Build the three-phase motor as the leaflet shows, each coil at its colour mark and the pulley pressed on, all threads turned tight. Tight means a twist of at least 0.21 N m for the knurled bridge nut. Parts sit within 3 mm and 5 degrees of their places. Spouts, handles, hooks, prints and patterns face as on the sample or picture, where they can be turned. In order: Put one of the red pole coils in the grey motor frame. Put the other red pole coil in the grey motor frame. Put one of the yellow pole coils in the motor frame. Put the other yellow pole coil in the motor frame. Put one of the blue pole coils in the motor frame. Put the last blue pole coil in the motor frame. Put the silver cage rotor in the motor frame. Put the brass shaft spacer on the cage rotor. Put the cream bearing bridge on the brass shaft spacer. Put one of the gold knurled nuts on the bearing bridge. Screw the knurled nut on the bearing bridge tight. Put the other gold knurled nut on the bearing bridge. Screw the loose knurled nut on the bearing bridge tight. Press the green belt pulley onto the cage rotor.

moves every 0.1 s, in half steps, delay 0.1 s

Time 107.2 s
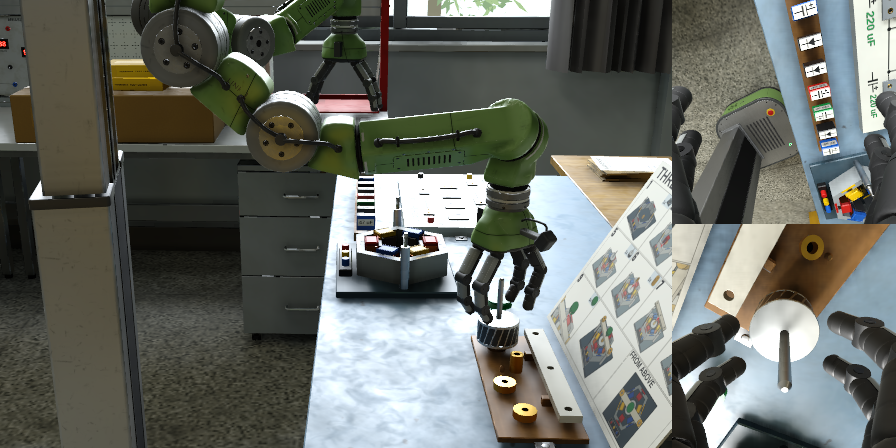C519 R558625519500600500416500446062t518461646i518539646m482539646r482461647e481560522 L502582694500600500595500469126t518574647i518426647m482426647r482574647e453543639

R497512499
hold
R498498501500500500500
hold
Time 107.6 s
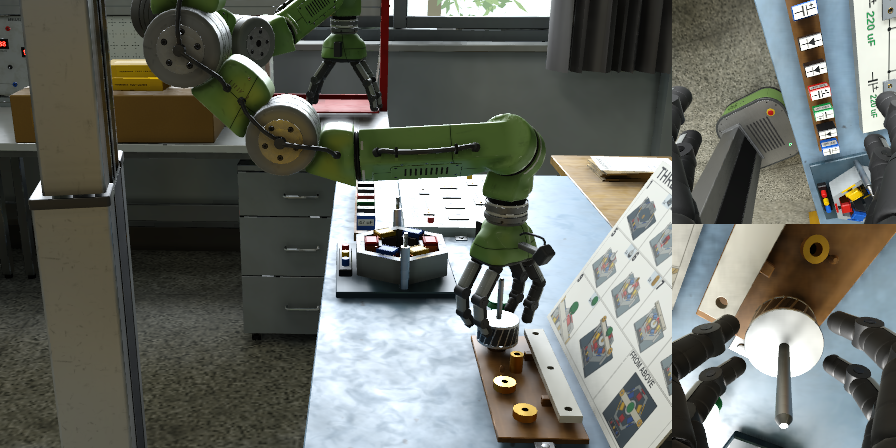C519 R558627519500600500416500446062t518461646i518539646m482539646r482461647e481561522 L502582694500600500595500469126t518574647i518426647m482426647r482574647e453543639

R499498498t500503500i500497500m500497500r500503500
Rt500508500i500492500m500492500r500508500
Rt500512500i500488500m500488500r500512500
Rt500512500i500488500m500488500r500512500
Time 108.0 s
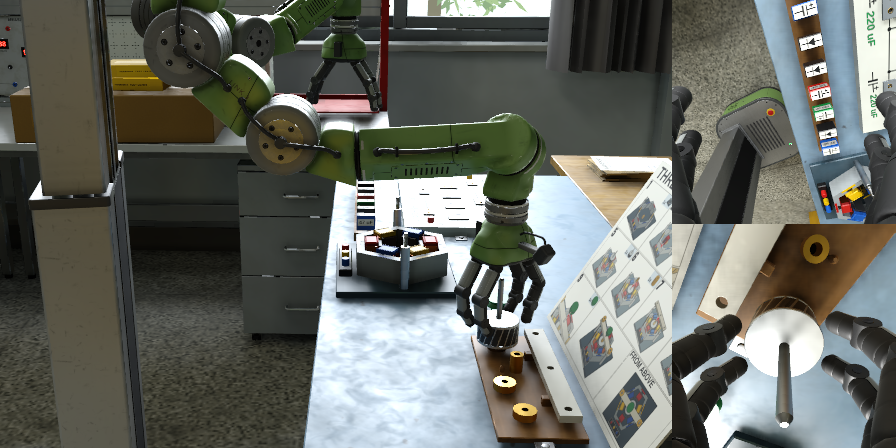C519 R558627519500600500416500446053t518466647i518535646m482534646r482465647e481560522 L502582694500600500595500469126t518574647i518426647m482426647r482574647e453543639

Rt500503499i500496499m500496499r500505499
Rt500517494i500475492m500475492r500524492
Rt500531487i500456479m500456479r500542480
Rt500538482i500449471m500449471r500550471
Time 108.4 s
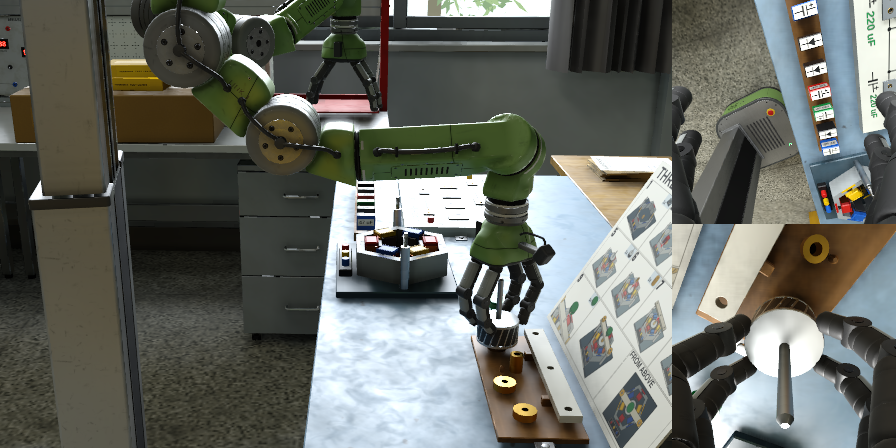C519 R558627519500600500416500446043t518471646i518529646m482529646r482471646e481561522 L502582694500600500595500469126t518574647i518426647m482426647r482574647e453543639

hold
Rt500536483i500450472r500549473
Rm500450472r500548473
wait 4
R500494500
hold
hold
R496476505
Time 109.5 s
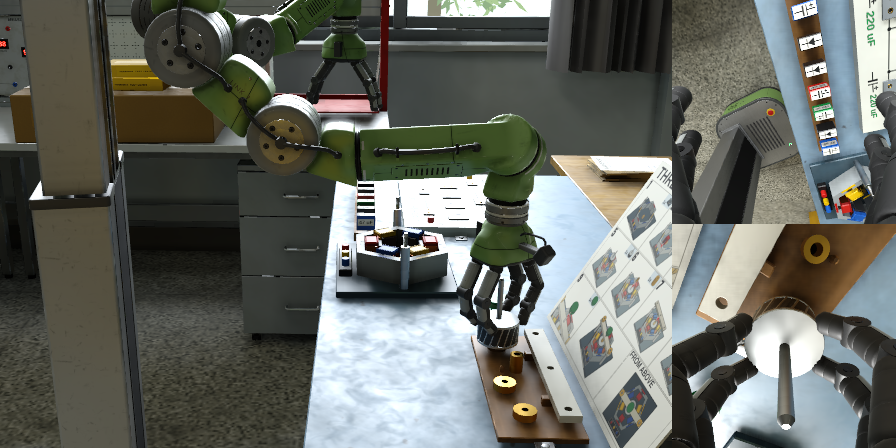C519 R558628519500600500416500446042t519472645i518530646m482529646r482472646e481560522 L502582694500600500595500469126t518574647i518426647m482426647r482574647e453543639

R495456516
R491448548500496500500
R484448581500492500500
R481450601500486500500
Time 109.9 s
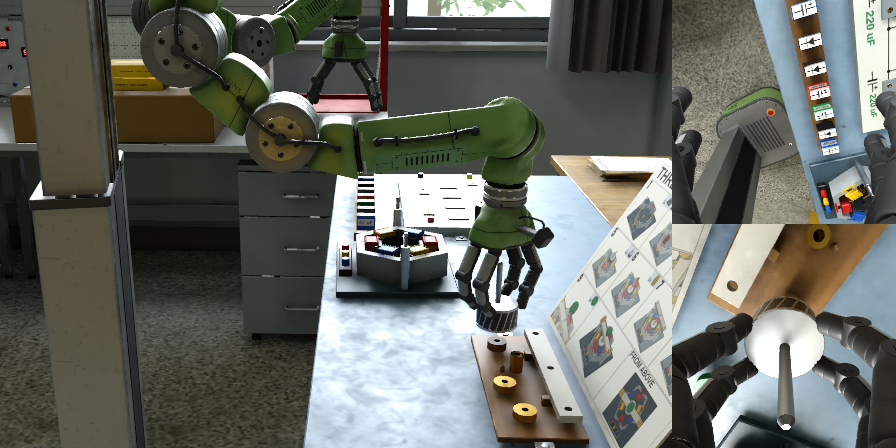C519 R557620526500600500417500444042t519472645i518530646m482529646r482472646e479559524 L502582694500600500595500469126t518574647i518426647m482426647r482574647e453543639

R480458611500482500500
R479464613501480502500
R478466612501478502500
R477466610503476501500
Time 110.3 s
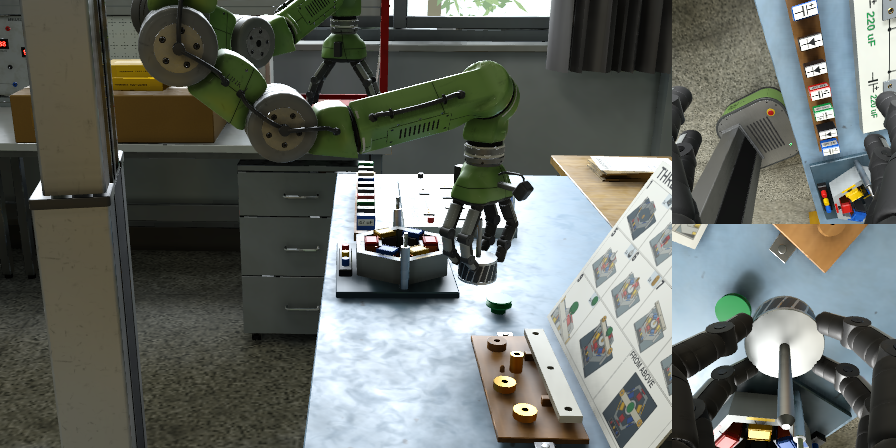C519 R553612550500600499425499434042t519472645i518530646m482529646r482472646e479557531 L502582694500600500595500469126t518574647i518426647m482426647r482574647e453543639

R470468609503476501500
R462470607503478501500
R452472605501478502500
R438478597501478502500
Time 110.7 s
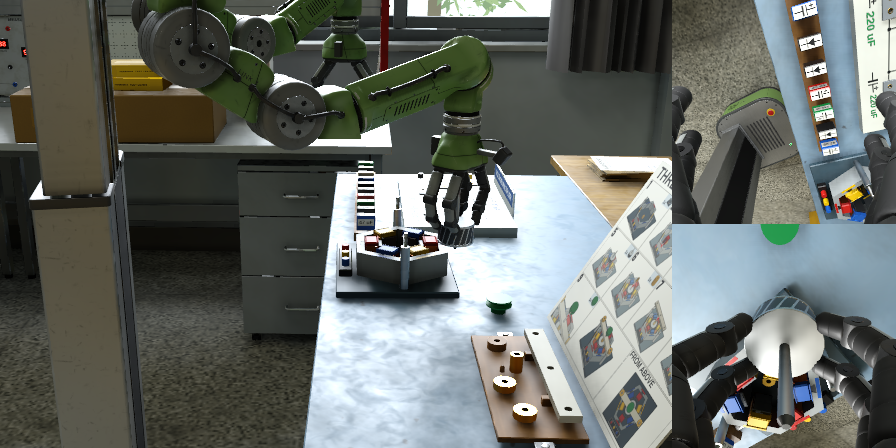C519 R546606575499600500438499422042t519472645i518530646m482529646r482472646e480554538 L502582694500600500595500469126t518574647i518426647m482426647r482574647e453543639

R429486588503480501500
R430506569502486499500
R437524552501490502500
R459536529
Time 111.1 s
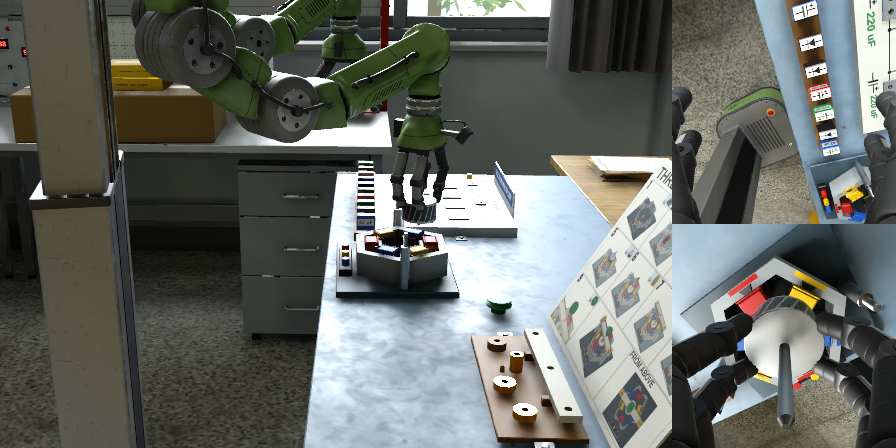C519 R531606593499600499449499414042t519472645i518530646m482529646r482472646e475556542 L502582694500600500595500469126t518574647i518426647m482426647r482574647e453543639

R482540512i501450472m501450472r501548474
R496532502502500499500i501450472m501450472r501548474
R499518498i501450472m501450472r501548474
R498504496i501450472m501450472r501548474
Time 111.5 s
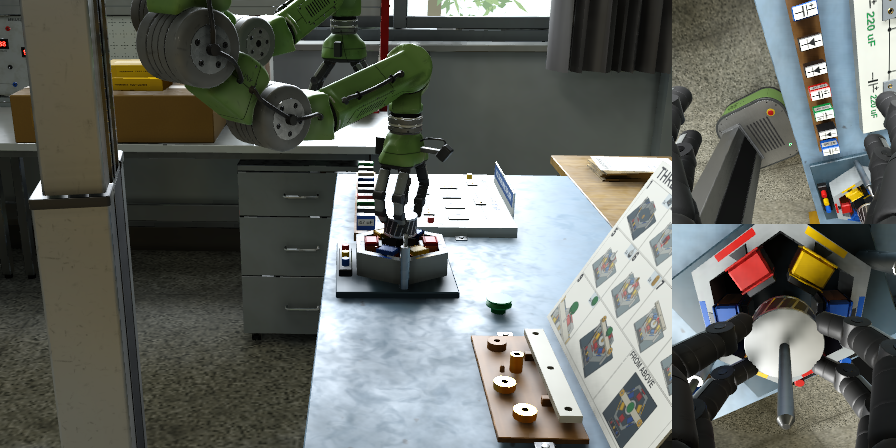C519 R528615596498600499450499413042t519472645i518529646m482529646r482472646e474558542 L502582694500600500595500469126t518574647i518426647m482426647r482574647e453543639

R498498496i501450472m501450472r501548474
Ri501450472m501450472r502548474
Ri502450472m502450472r502548474
Rt499535484i502450472m502450472r502548474
